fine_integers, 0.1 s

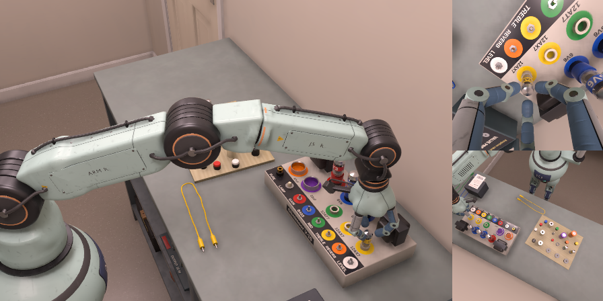R 646 -307 116, 8 -5 -100, 98 19 7, 25, tips 0 -21 145, 18 10 146, -18 10 145. Base. Camera 84 -777 951, 32 68 -66, 89 -46 -4
64564,-30684,11621,19393,23518,236,2544,0,-2069,14510,1839,1043,14591,-1768,1001,14519,0,0,0

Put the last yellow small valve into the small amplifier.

64425,-29083,15889,19040,23851,297,3231,0,-2356,14608,2078,1192,14596,-2118,1201,14625,-6,2,0
